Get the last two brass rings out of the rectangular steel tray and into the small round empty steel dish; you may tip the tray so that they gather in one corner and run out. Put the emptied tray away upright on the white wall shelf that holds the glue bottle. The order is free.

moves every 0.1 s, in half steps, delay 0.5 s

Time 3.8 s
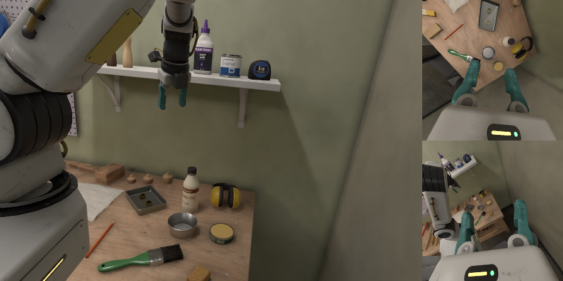C518 R508475259539534586589512455072e446508171 L473537420492594532587491549043e482468328

L454600546509524505500
L456598546509526505500
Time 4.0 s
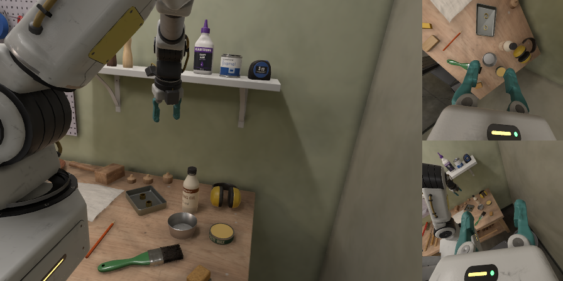C518 R508475259539534586589512455072e446508171 L469547425493593536591491541043e481468335

L461586539509522505500
L473566529507516505500
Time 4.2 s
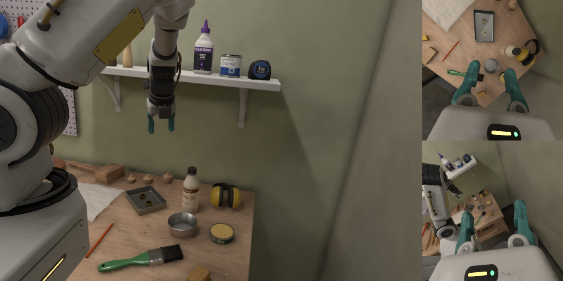C518 R508475259539534586589512455072e446508171 L465557430494592539594492533043e480470343

L483550519506512502500
L486544516504512501500e429514552
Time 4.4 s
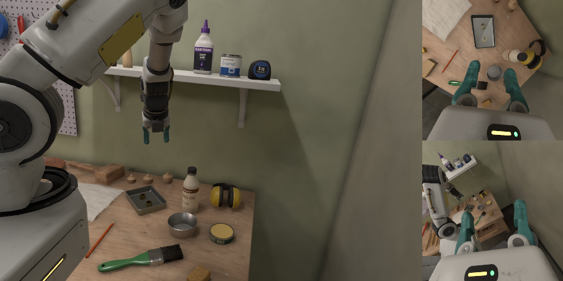C518 R508475259539534586589512455072e446508171 L461568435495591542597493525043e477472353

L486550516504512501500e465530545
L486572523504516501500e533570539
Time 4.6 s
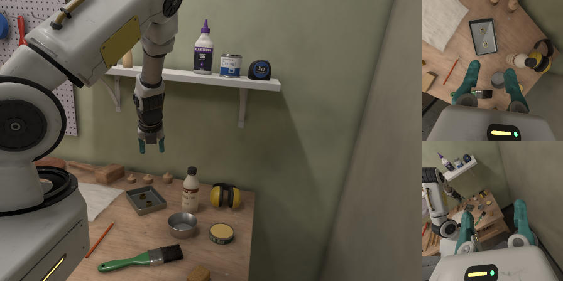C518 R508475259539534586589512455072e446508171 L457578439497590544598495517043e470475363

L489588530507520505500e568602534
L495582528509520505500e564600524
